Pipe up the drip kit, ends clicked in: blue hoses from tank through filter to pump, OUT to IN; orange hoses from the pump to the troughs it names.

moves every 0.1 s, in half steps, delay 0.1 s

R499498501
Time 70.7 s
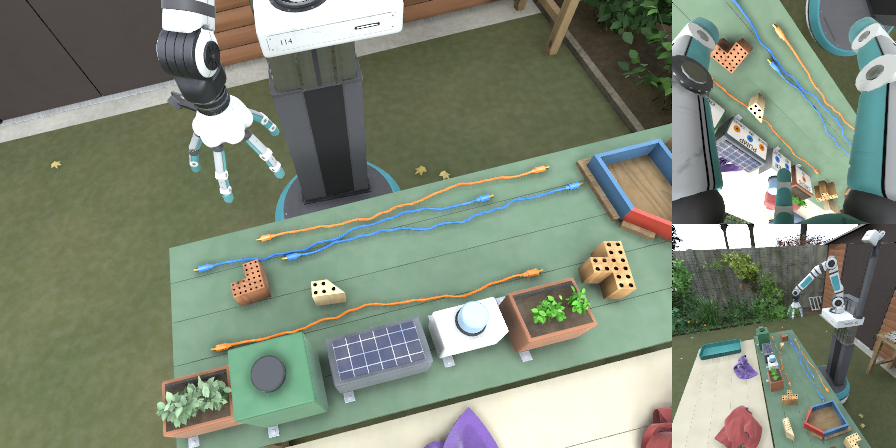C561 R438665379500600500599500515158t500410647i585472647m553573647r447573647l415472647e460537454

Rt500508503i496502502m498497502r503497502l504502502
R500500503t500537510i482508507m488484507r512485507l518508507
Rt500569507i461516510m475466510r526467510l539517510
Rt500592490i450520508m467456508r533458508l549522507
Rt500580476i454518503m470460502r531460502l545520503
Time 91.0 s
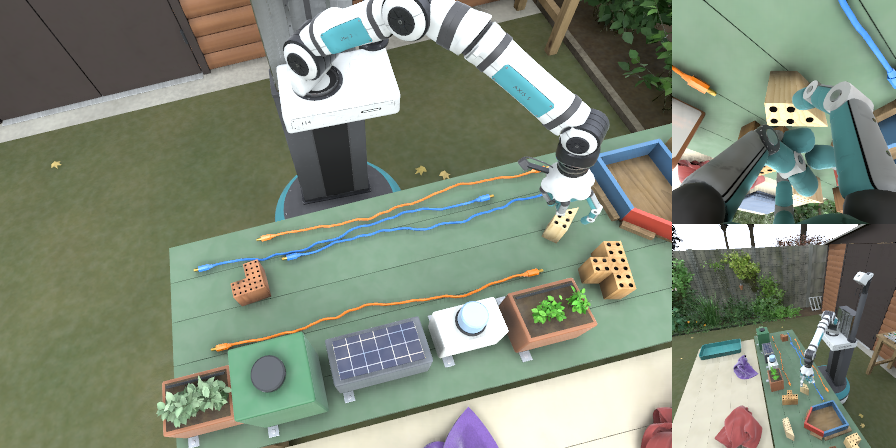C561 R613733377512599488599488501061t500530596i525492646m516522608r465548647l516504613e526634439

Ri502499500r507490500
Rr508488501
Rr508489501
Rr508489501
Rr508489500
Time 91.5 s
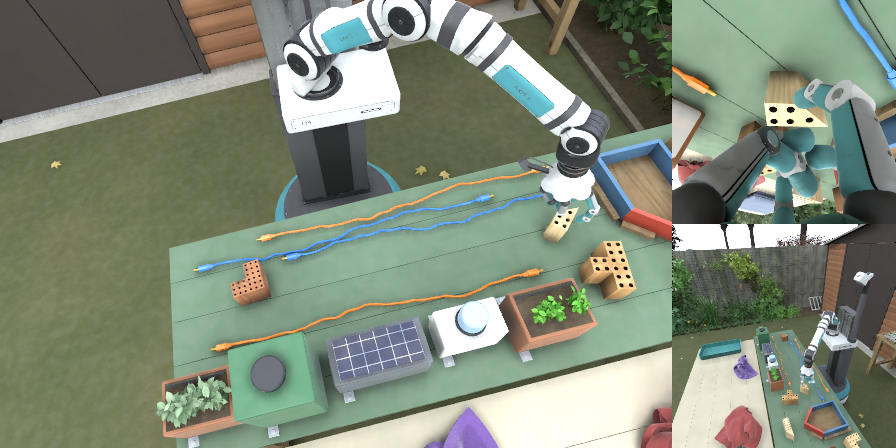C561 R613733377512599488599488501053t500530596i527491646m516522608r473537648l516504614e526634439

Rr509488499
Rr507491499
hold
hold
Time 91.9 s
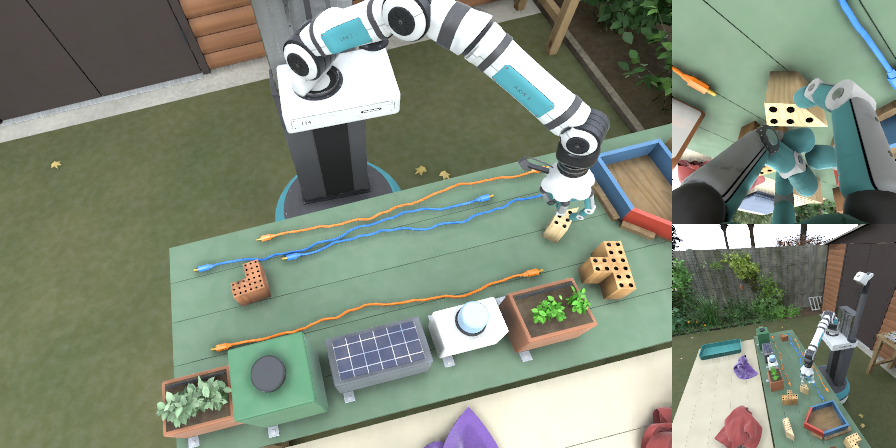C561 R613733377512599488599488501042t500530596i527491646m516522608r482525647l516504613e526634439

R473488492502514496500
R448480483504530493500
R436476478506536492500
R438478478504536493500
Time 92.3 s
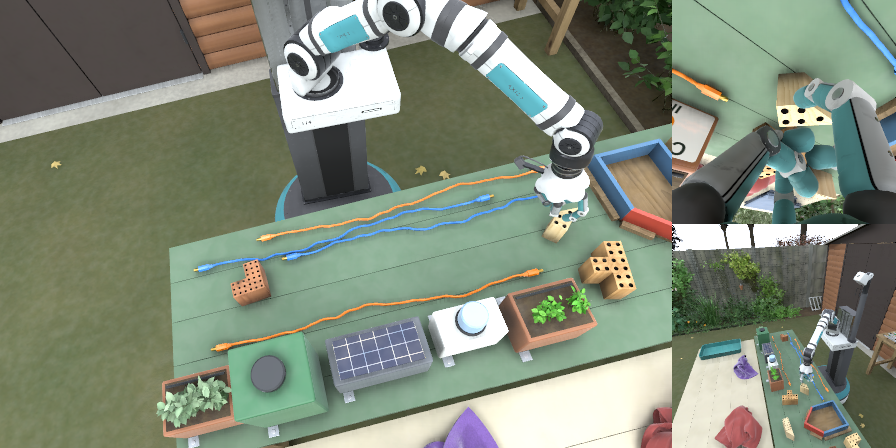C561 R608731375514598488598485490041t500530596i527491646m516522608r483524647l516504614e523631439

R441478478504536493500
R441478481504536493500
R440478480503536492500
R438478478503536492500
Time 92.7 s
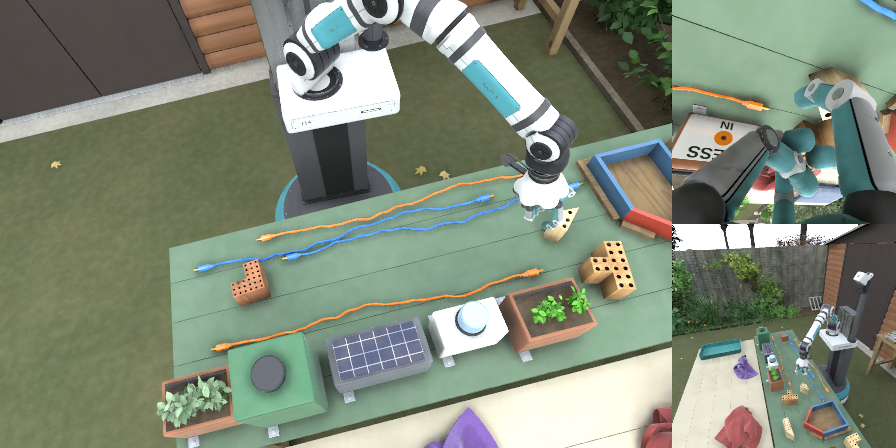C561 R595727370516598488591481463041t500530596i527491646m516522608r483524647l516504613e514623440

R440478480503536492500
R440478480503536492500
R440478480500536492500
R440478480500536492500
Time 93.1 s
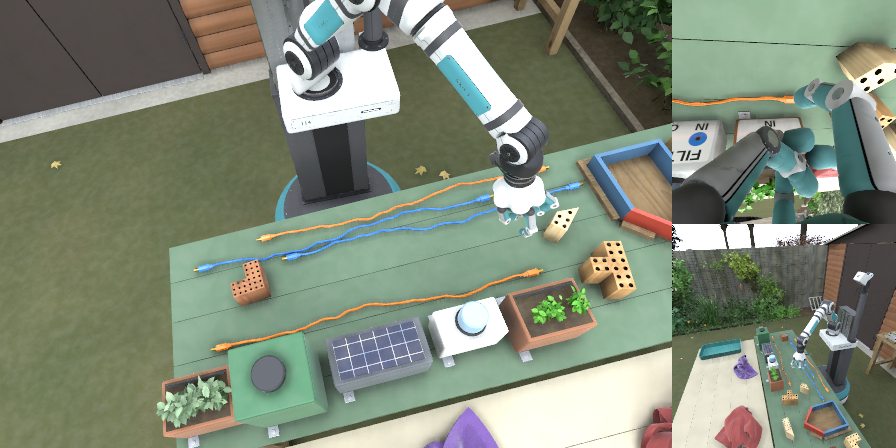C561 R582722365519597485575476439041t500530595i527491646m516522608r483524647l516504614e506617441

R441478481500536492500
R441478481497536491500
R440478480497536491500
R440478480497536491500
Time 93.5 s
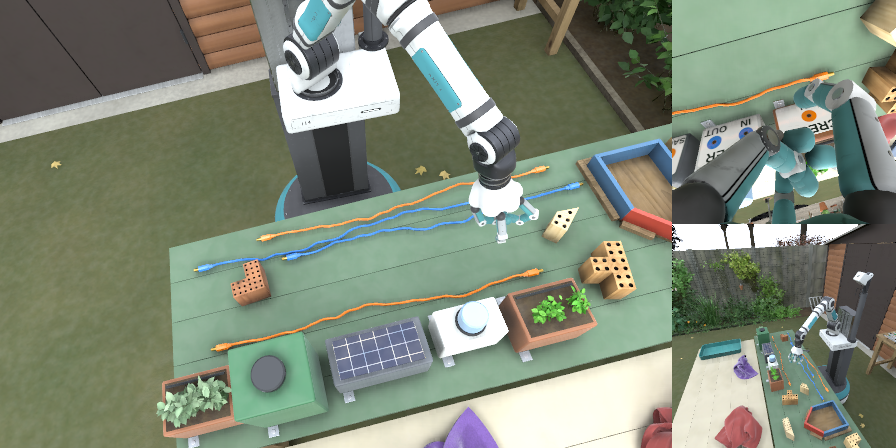C561 R567717360521595478551470419041t500530596i527491646m516522608r483524647l516504613e496611445

R441478481497536491500
R441478481497536491500
R440478480496536493500
R441480481496536493500
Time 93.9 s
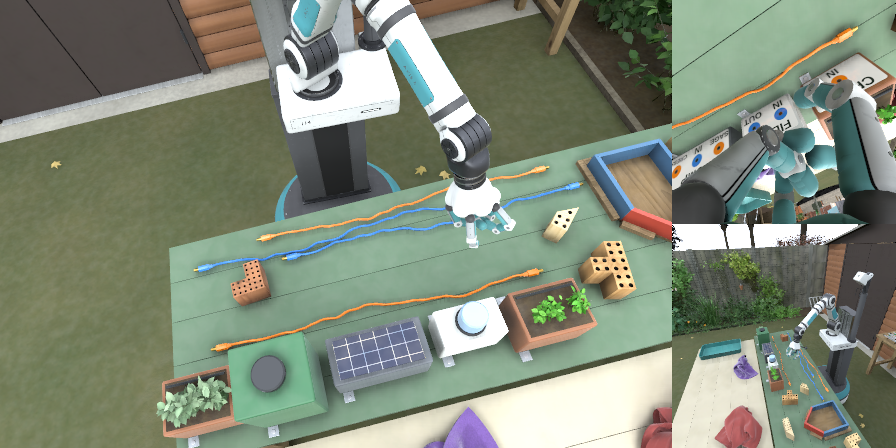C561 R556713356520594472528467410041t500530596i527491646m516522608r483524647l516504613e491608448

R441480481496536493500
R441478481495536494500
R440478480495536494500
R441478481495536494500
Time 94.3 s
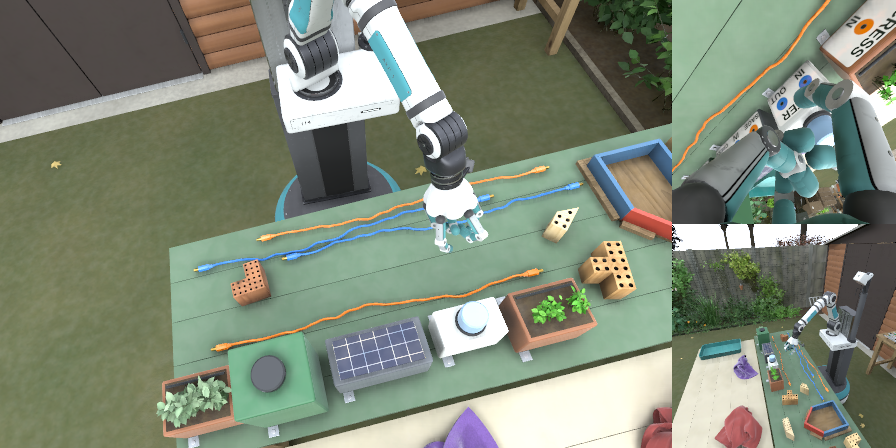C561 R542709350516591462497462407041t500530596i527491646m516522608r483524647l516504613e484605452

R441478481493536496500
R441478481492536494500
R440480480492536494500
R443478480492536497500
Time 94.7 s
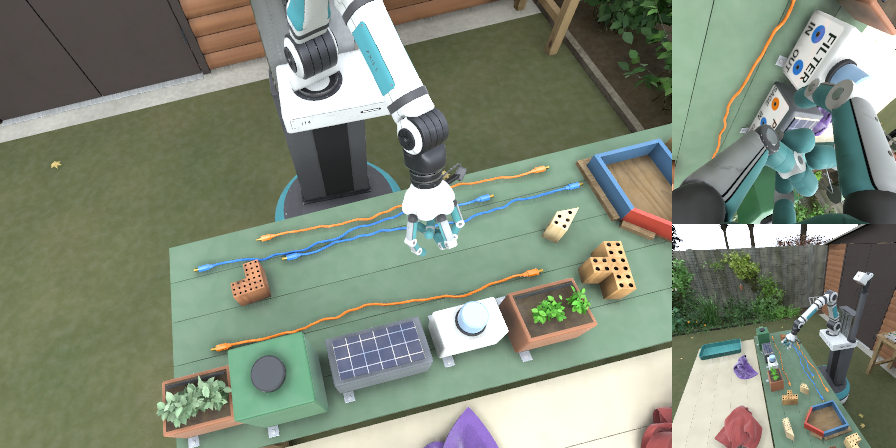C561 R529704346508589454470459414041t500530596i527491646m516522608r483524647l516504613e481603456

R443478480493536498500
R443478480492536497500
R440478480490536498500
R441480481490536498500
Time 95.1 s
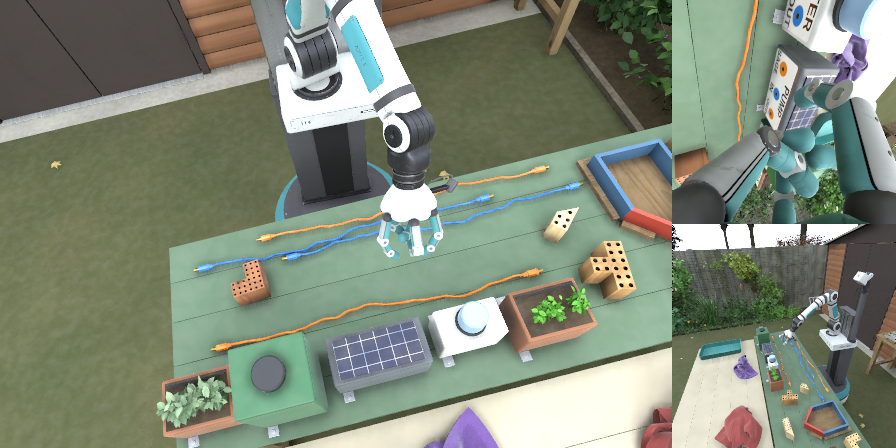C561 R516700341497586448447455428041t500530596i527491646m516522608r483524647l516504613e479603457

R443480480490538498500
R443478480492538500500
R443478480492536500500
R443478480492536500500
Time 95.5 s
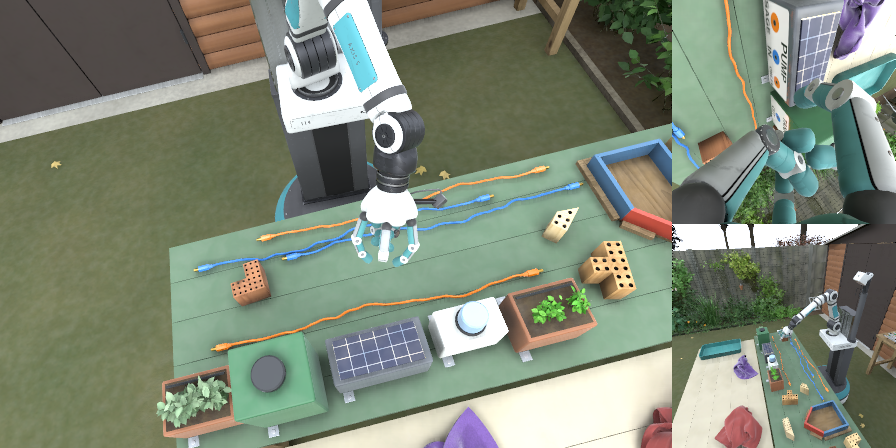C561 R505696336485583446431452446041t500530596i527491646m516522608r483524647l516504613e478603456

R440480480490536501500
R441478478490536501500
R443478480491536503500
R443478480491536503500
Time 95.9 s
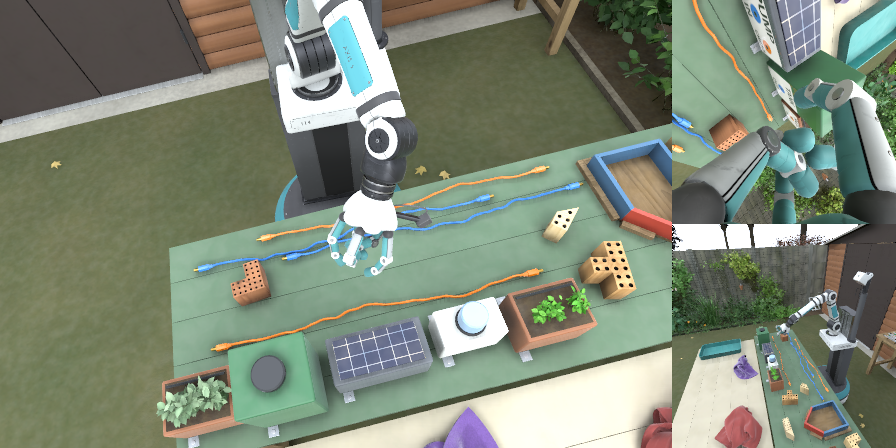C561 R492692331470579447419449470041t500530595i527491646m516522608r483524647l516504613e478604453

R443480480490536504500
R443480480491536505500
R441478478493536504500
R445480480493534504500
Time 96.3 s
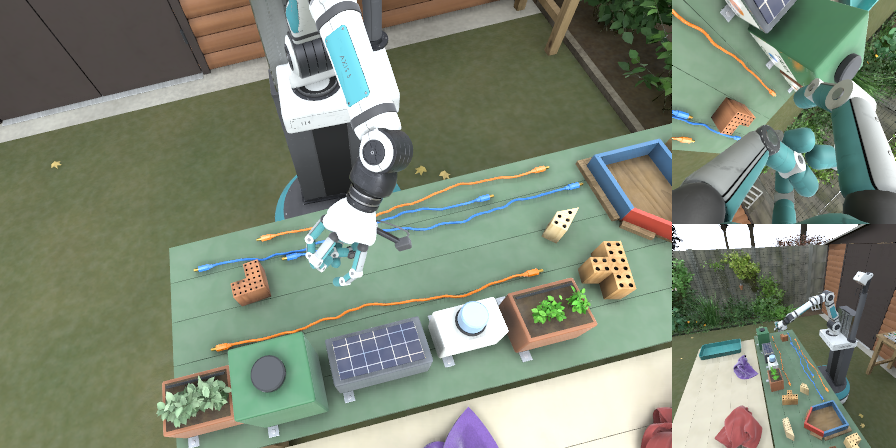C561 R478687326452574454416445500041t500530596i527491646m516522608r483524647l516504613e479606446

R465488489494522503500
hold
hold
hold
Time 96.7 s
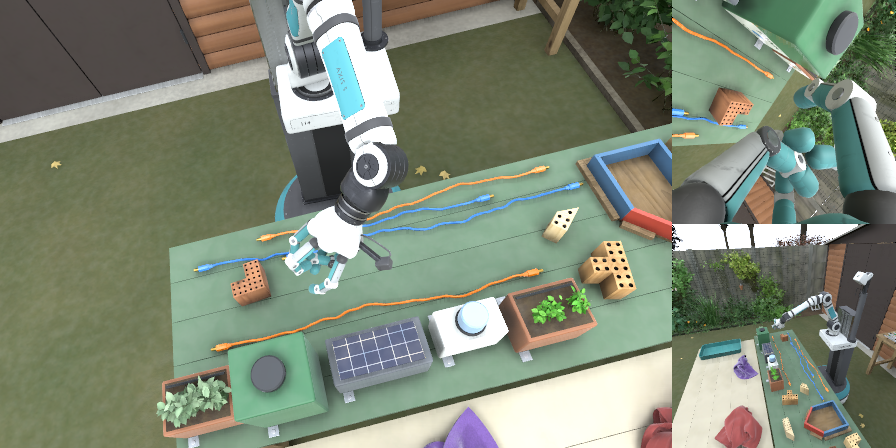C561 R471685324445572458418445513041t500530595i527491646m516522608r483524647l516504613e479608443

hold
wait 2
R499500501
hold
hold
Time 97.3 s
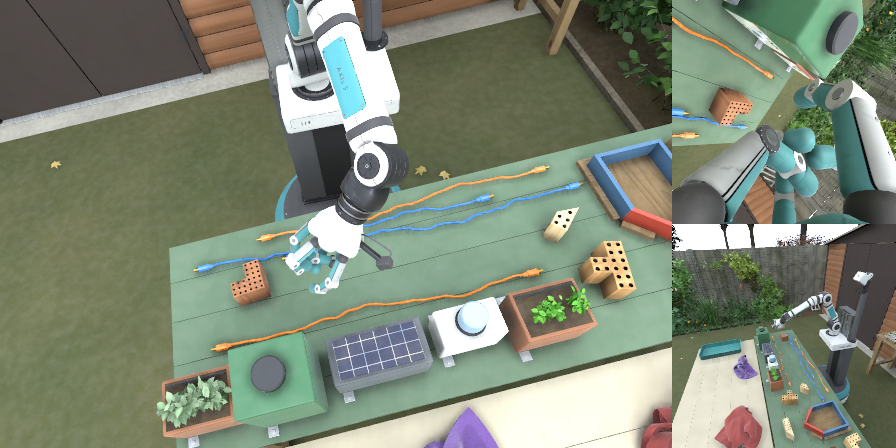C561 R472685324445572458418444512041t500530596i527491646m516522608r483524647l516504613e479608443

hold
R496500501
R496506501e500510497
R497516503e501520499
R499526501e501530499
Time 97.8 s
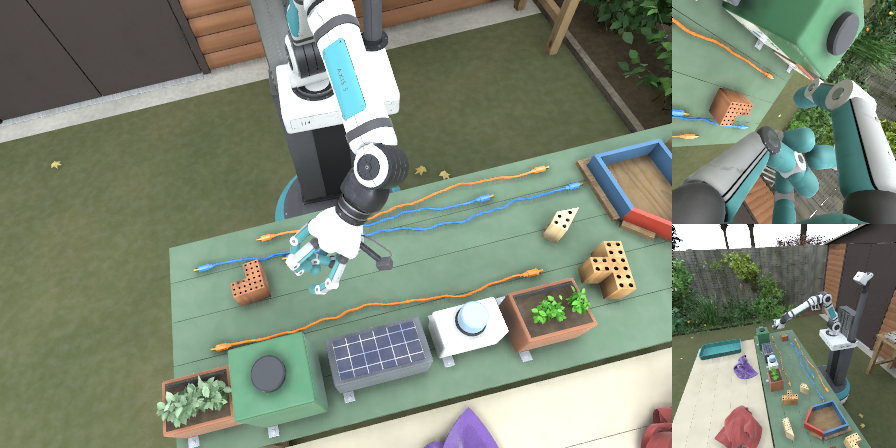C561 R472687324445572458418444512041t500530596i527491646m516522608r483524647l516504613e479610443

R499534501e501538499
R497542503e501542499
R497550503e502544496
R497548503e502544496
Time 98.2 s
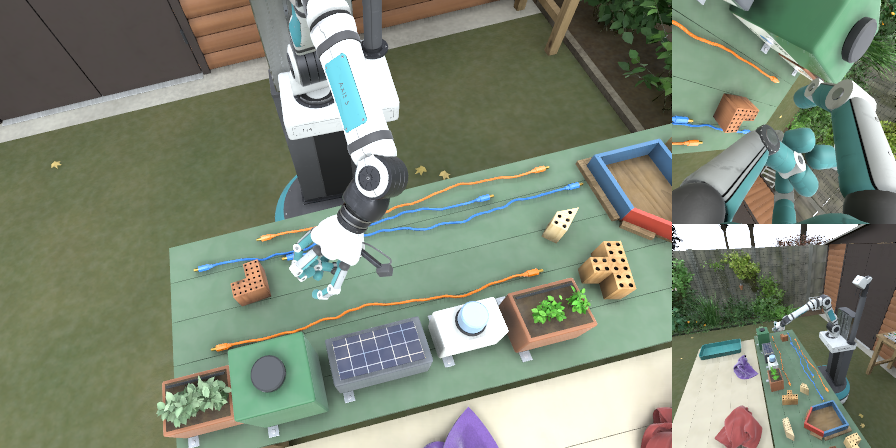C561 R472694324445572458418444512041t500530596i527491646m516522608r483524647l516504613e479616443

R499544501e500544497
R499538501e501542499
R499538501e501542499
R496536501e500542500
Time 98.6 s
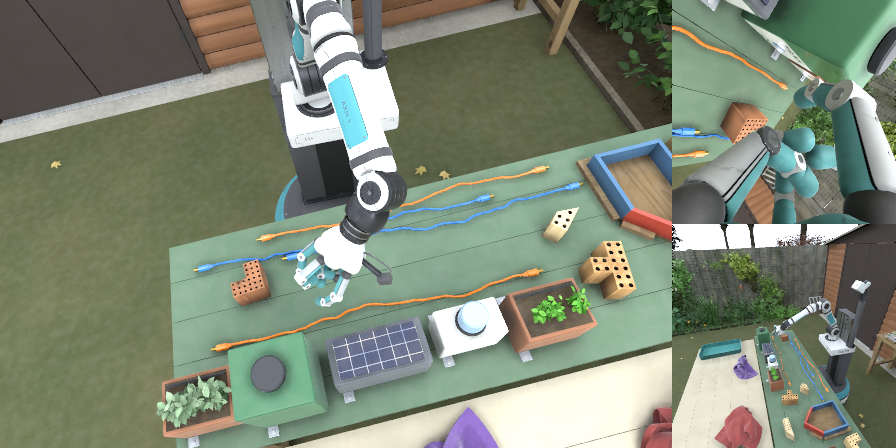C561 R472705324445572458418444512041t500530595i527491646m516522608r483524647l516504613e479625443

R496538501e500542500
R497540503e501542499
R499538501e501542499
R499538501e501542499
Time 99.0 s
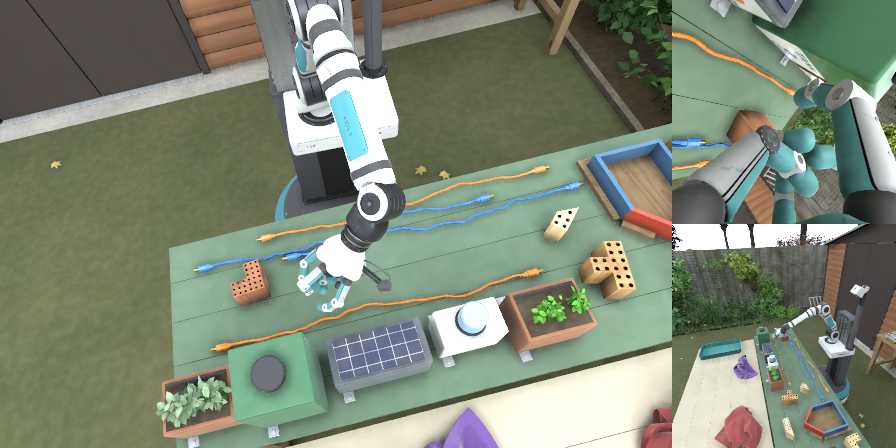C561 R472715324445572458418444512041t500530596i527491646m516522608r483524647l516504613e479637443

R497540503e501542499
R497542503e501542499
R499538501e501542499
R499536501e501542499
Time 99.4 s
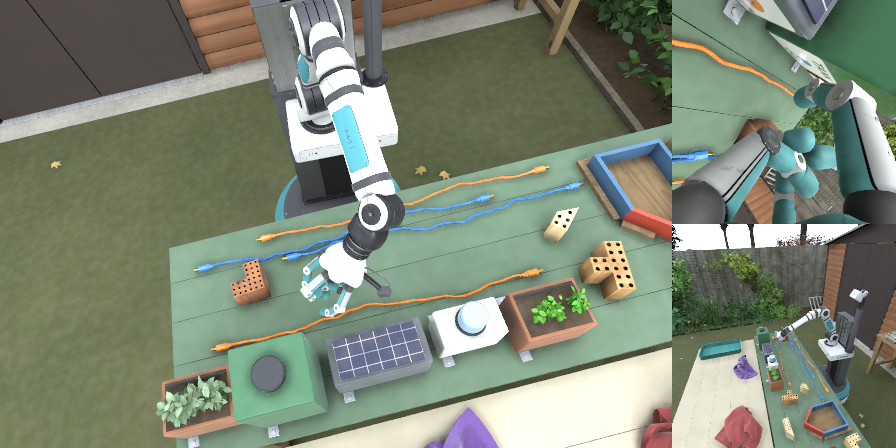C561 R472723324445572458418444512041t500530595i527491646m516522608r483524647l516504613e479644443

R499540501e501542499
R497538503e501542499
R496540501e501542499
R497538500e501542499
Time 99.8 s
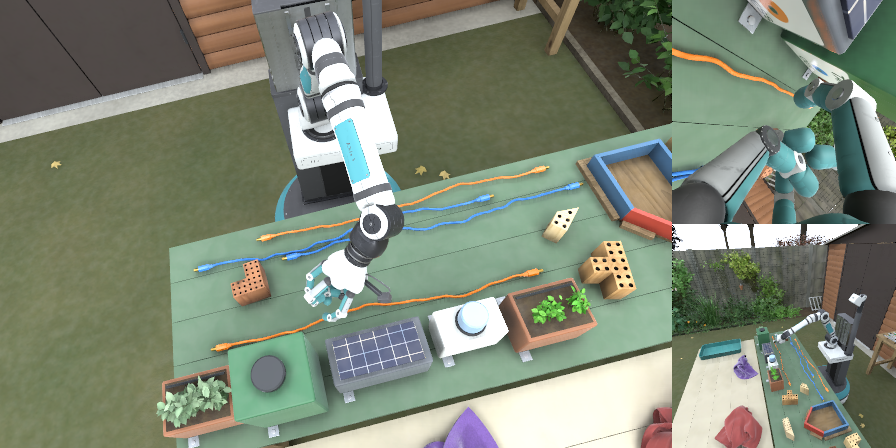C561 R472732324445572458418444512041t500530596i527491646m516522608r483524647l516504613e479653443

R499540501e501542499
R499538501e500542500
R497532503e500542500
R497524503e500538503
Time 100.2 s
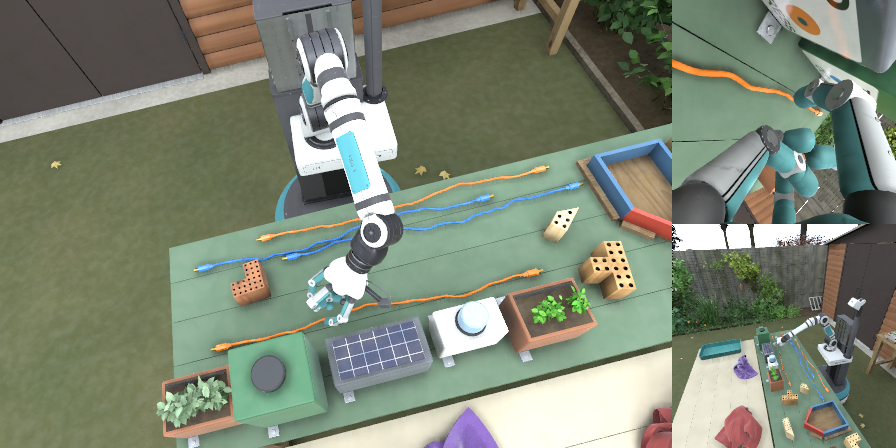C561 R472741324445572458418444512041t500530596i527491646m516522608r483524647l516504613e479662443

R499516501e500524500
Re501510499
hold
hold
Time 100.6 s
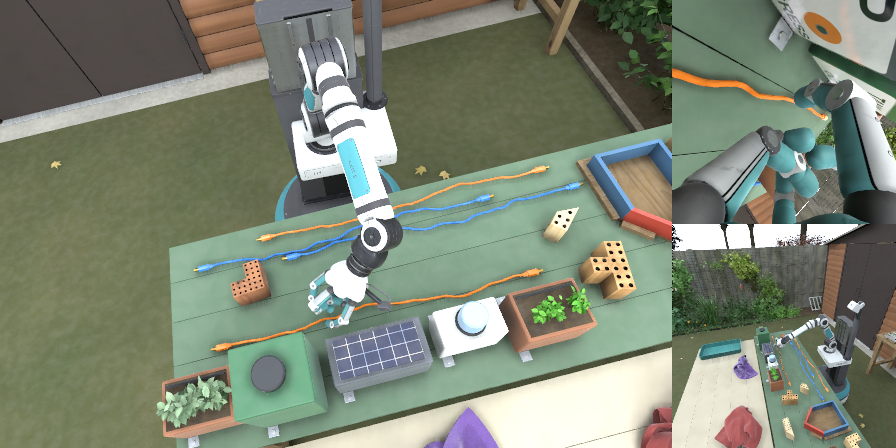C561 R472745324445572458418444512041t500530596i527491646m516522608r483524647l516504613e479668443

R498526504501500501500
R498552504
R500550503
R500534503
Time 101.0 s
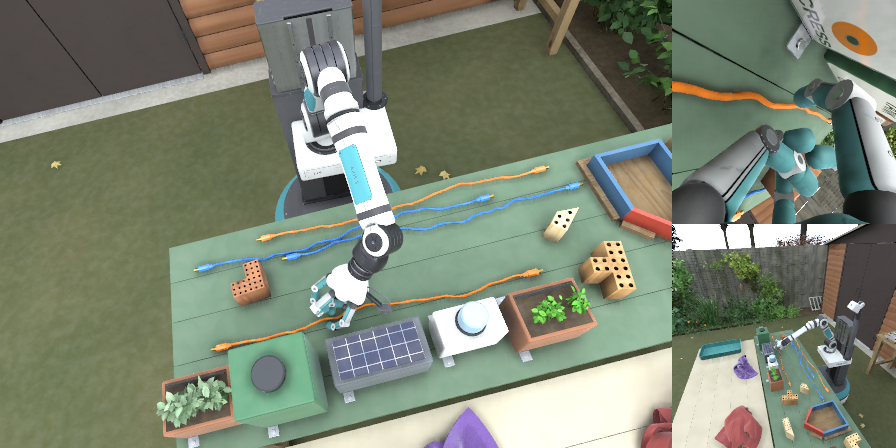C561 R472752324444572459418444512041t500530596i527491646m516522608r483524647l516504613e480669441

R499520501
R499512501
hold
hold
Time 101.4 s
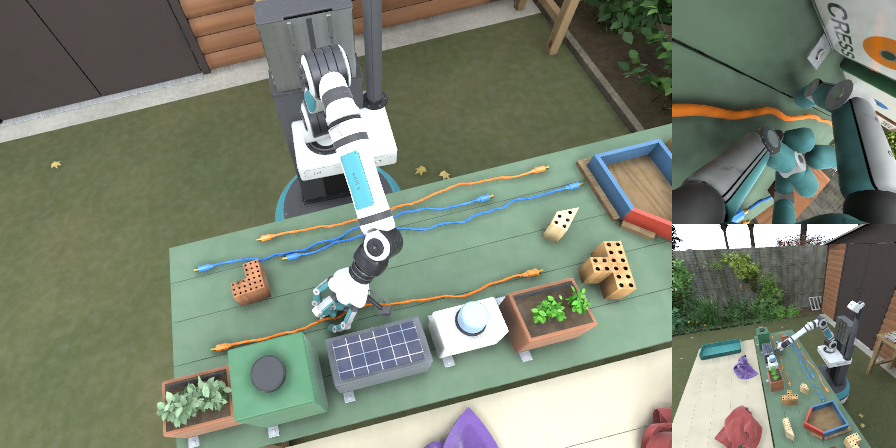C561 R472756324444572459418444512041t500530596i527491646m516522608r483524647l516504613e480670440

hold
Ri491503501r505492501
hold
Ri491503501r505492501
Ri491503500r506492500
Ri489503498r506492500
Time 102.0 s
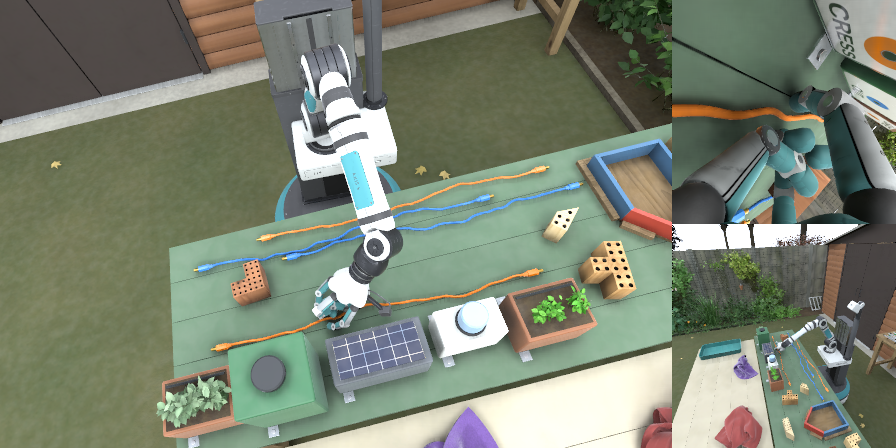C561 R472756324444572459418444512036t500530595i519494648m516522608r488517649l516504613e480669440

Ri489503497r505492499
Ri488503497r505491498
Ri488503496r505489496
Ri488503496
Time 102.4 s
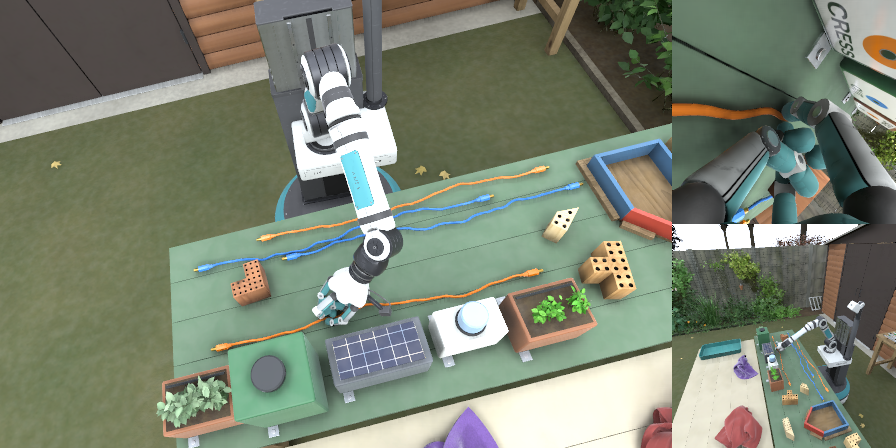C561 R472756324444572459418444512031t500530596i509497646m516522608r493512649l516504613e480669440

Ri485503492
Ri485503490
Ri490502492
Ri496501496
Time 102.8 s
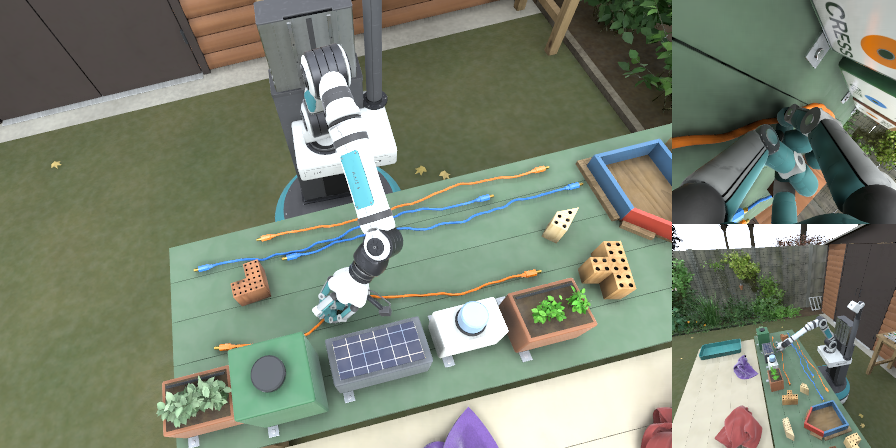C561 R472756324444572458418444512030t500530596i503499645m516522608r494510649l516504613e480669440

R504504507501500499500i500500498
R518504525i501500500
R533502543i501500500
R545500559
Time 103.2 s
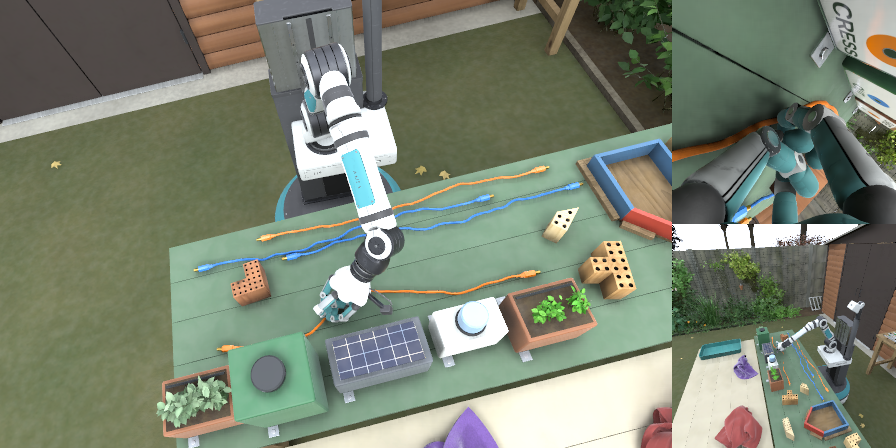C561 R474756326444572459418444512029t500530595i504499644m516522608r496510649l516504613e480669441

R550500565r502492497
R553500568r503492497
R553500568
R553498568r503492496
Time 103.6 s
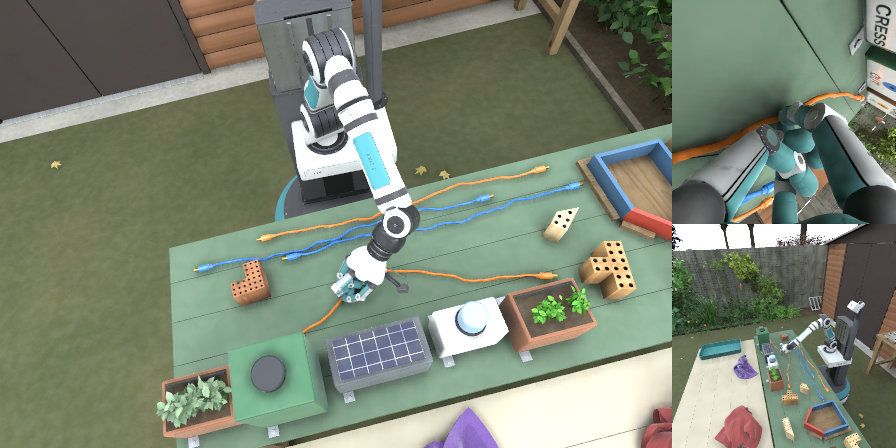C561 R484756339444572458418444512027t500530596i506498645m516522608r497508648l516504613e482666449

R552498567
R550498565
R548498562
R539498554
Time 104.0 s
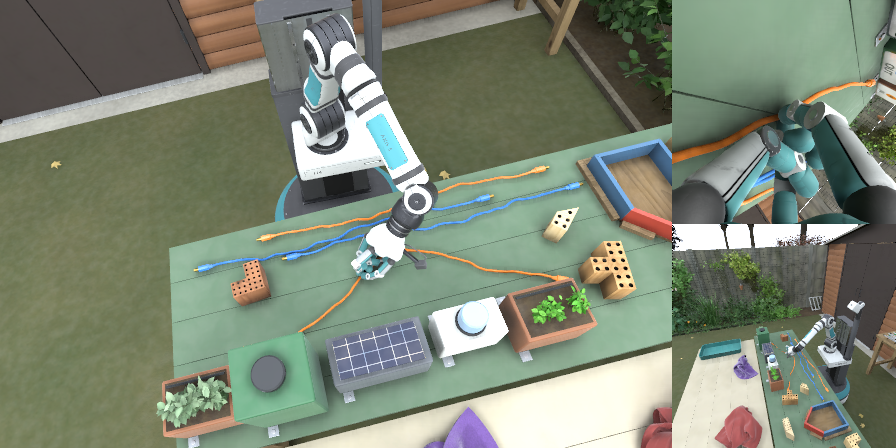C561 R498756355444572458418444512027t500530595i506497645m516522608r497506648l516504613e483663458

R528500539
R514498520
R501498507
hold
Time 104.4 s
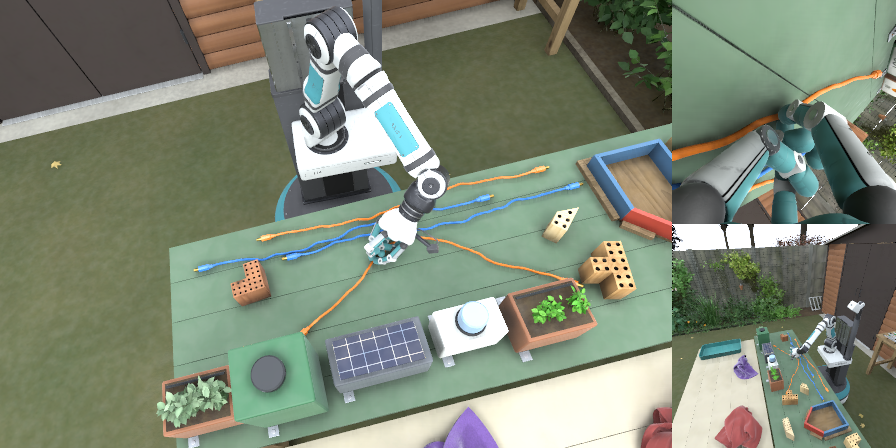C561 R503755362444572459418444512026t500530596i506497645m516522608r497506648l516504613e484663460

Rr503494497
Ri510498501r493507502
Rr494507502
hold
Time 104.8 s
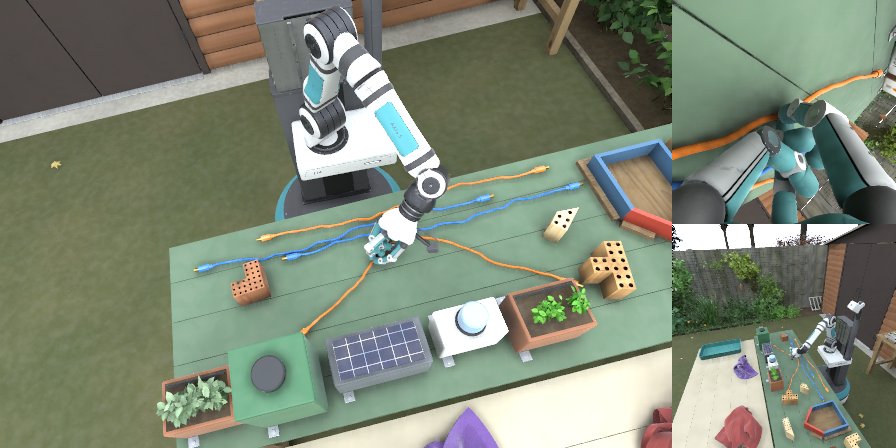C561 R503755362444572459418444512027t500530595i509496645m516522608r495507648l516504613e483663460

Ri509498500r494508501
Ri510497500r494508501
Ri511497501r494508500
Ri509497501r494508500
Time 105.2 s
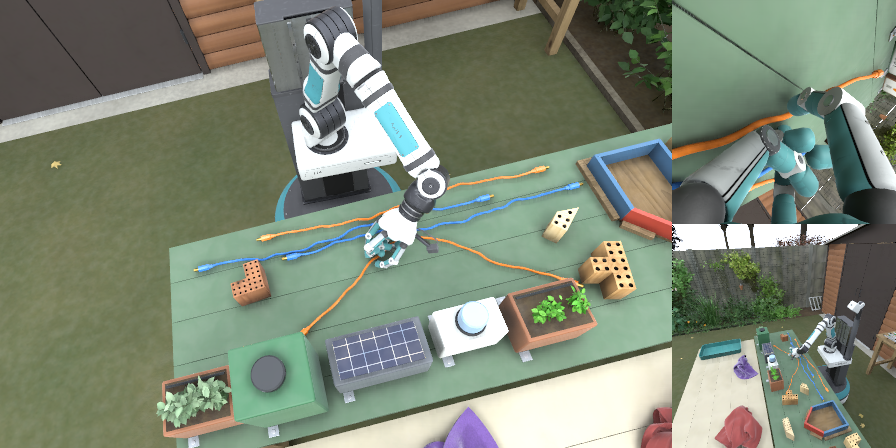C561 R503756362444572459418444512036t500530596i522493646m516522608r487517650l516504613e483663460

Rr494508499
Rr496506499
Rr499502498
Rr500500498
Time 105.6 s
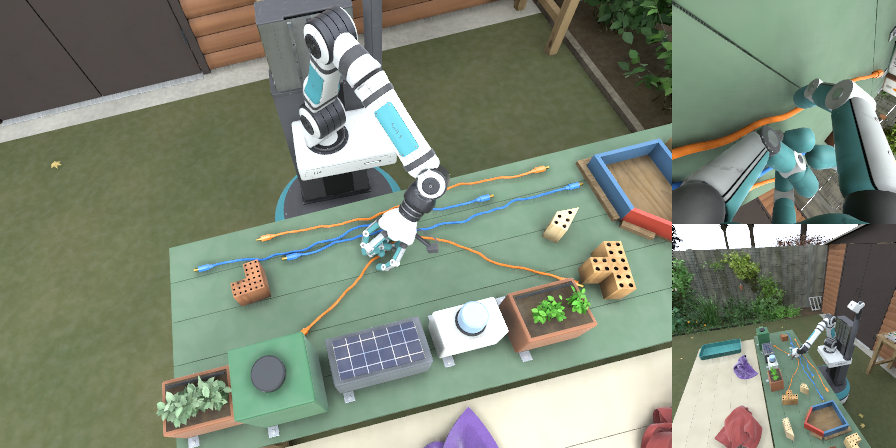C561 R503756362444572459418444512041t500530595i527491646m516522608r483523647l516504613e483663460

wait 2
R499468501
R497434500
R489414491499500501500
R477412481497498503500
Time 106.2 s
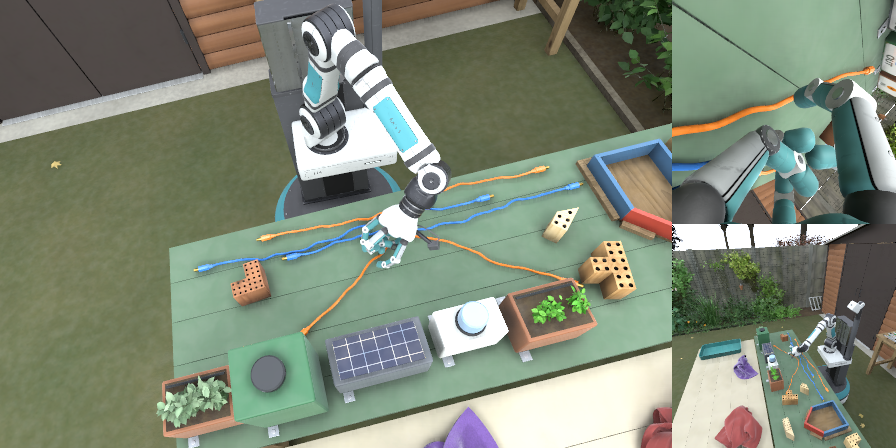C561 R503746362444572459418444512041t500530596i527491646m516522608r483523647l516504613e481661463

R456432462498498504500
R438456443498498504500
R430482431496496504500
R427496431496496504500
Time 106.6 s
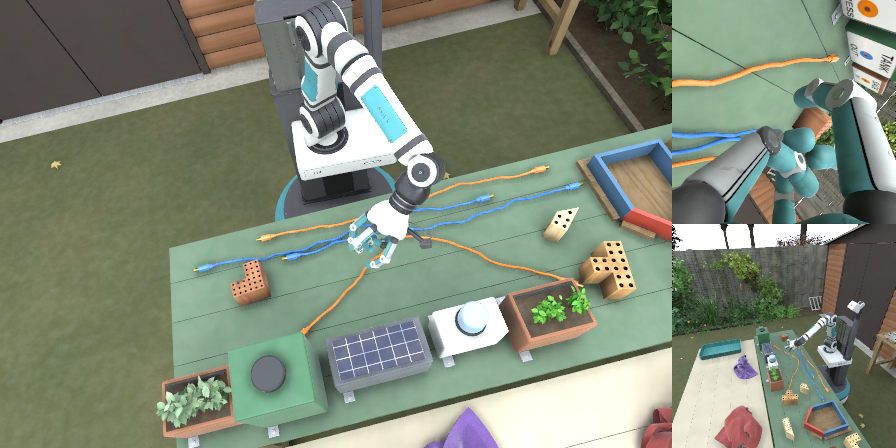C561 R494734354443571457419442511041t500530595i527491646m516522608r483523647l516504613e478661463

R424502431496496504500
R426502430
R426504430497496503500
R427506431496496504500
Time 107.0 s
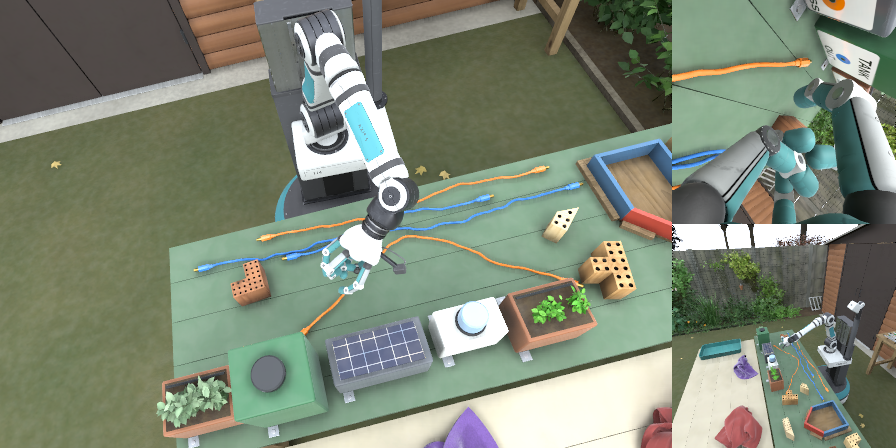C561 R478734338443568455420440511041t500530596i527491646m516522608r483523647l516504613e477662457

R428516435496496504500
R435528440496496504500
R456542459
R478550482496498501500
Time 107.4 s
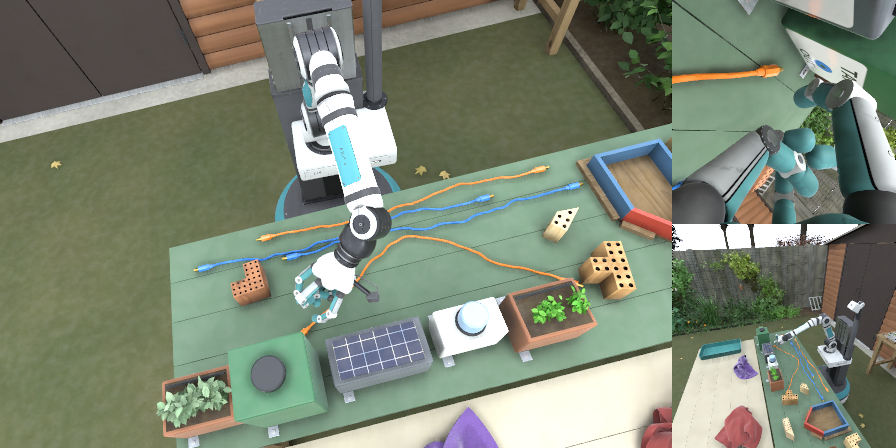C561 R462739322442565451422438510041t500530595i527491646m516522608r483523647l516504613e476666446

R492534497
hold
R499500501
hold
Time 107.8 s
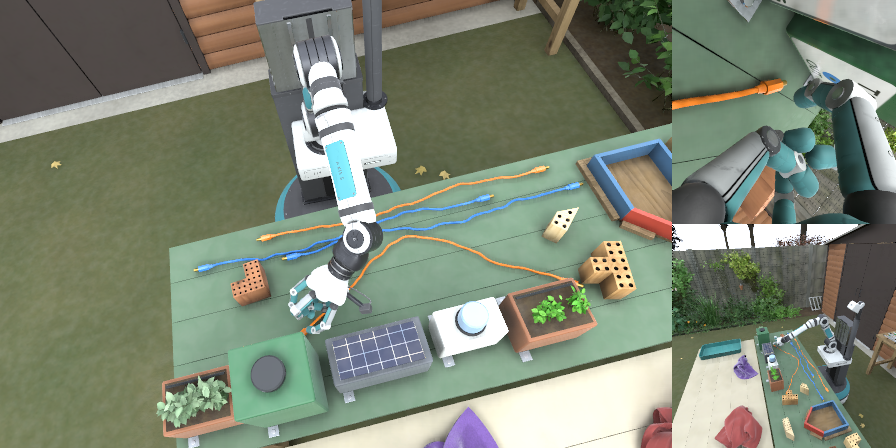C561 R460745320442564450422438510041t500530596i527491646m516522608r483523647l516504613e476667444

R500504500
R500524497500496500500
R502546493501492499500
R500548494
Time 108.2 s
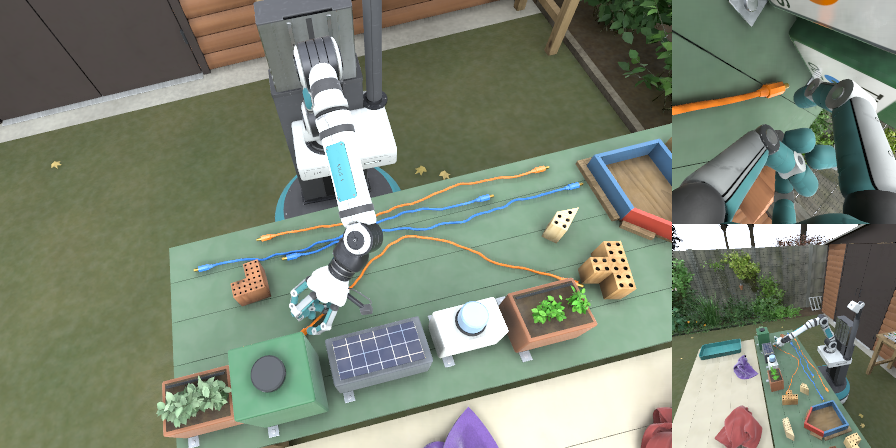C561 R460747320443564449422438509041t500530596i527491646m516522608r483523647l516504613e476667443

R500534497
R499520501
R499512501
hold
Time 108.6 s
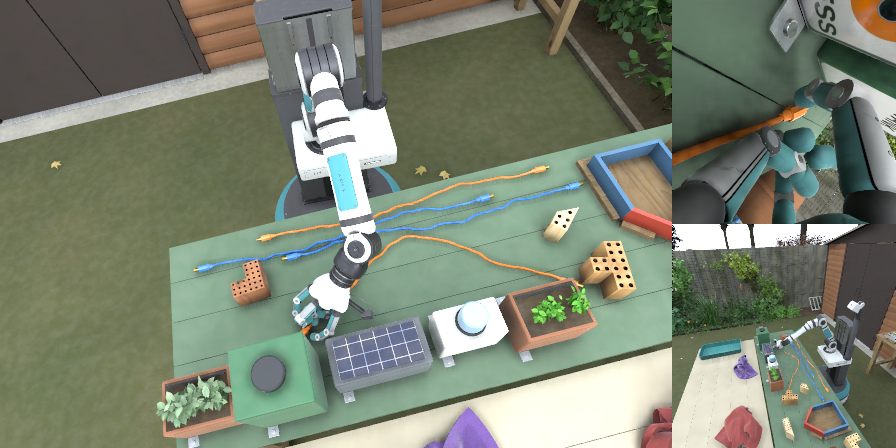C561 R461756319444565449422438507041t500530595i527491646m516522608r483523647l516504613e477669440

R499500501
hold
hold
Ri491503501r506492501
hold
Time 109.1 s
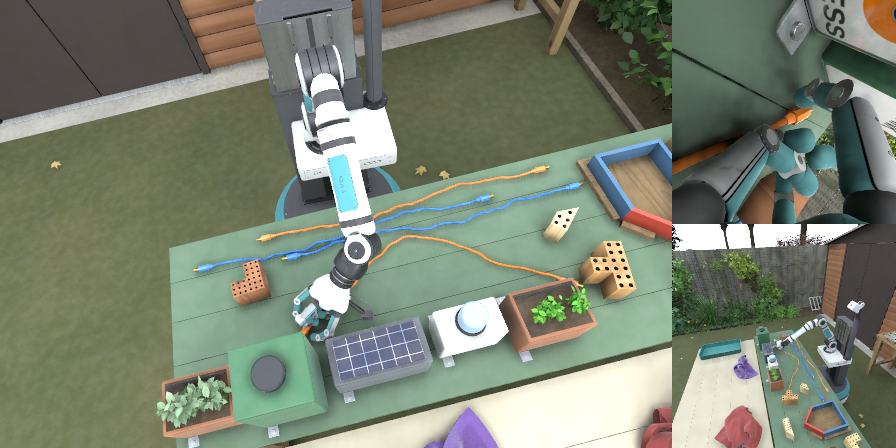C561 R461756319444565449422438507041t500530596i527491646m516522608r483523647l516504613e477669440

Ri491503501
Ri490503499r507491498
Ri489504498r507490497
Ri488504497r508489496
